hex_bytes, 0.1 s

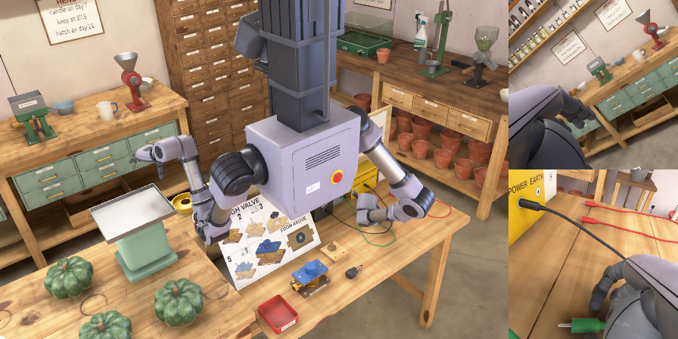R 406 1286 1489, -25 92 29, 90 11 43, 12, tips 15 28 108, 23 66 109, 5 44 74, -11 40 66, -27 38 60. L -454 845 1350, -25 93 25, 68 36 -64, 96, tips 15 12 123, 26 -105 124, 5 -106 125, -16 -106 122, -40 -102 103. Base. Camera 2066, -4 55 83, 100 8 0

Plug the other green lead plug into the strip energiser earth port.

800800800800800800E0B80D80B8048027EF804800800800800800800800800800800800800800800800000800800800800800800800800800800800800800800800800800800
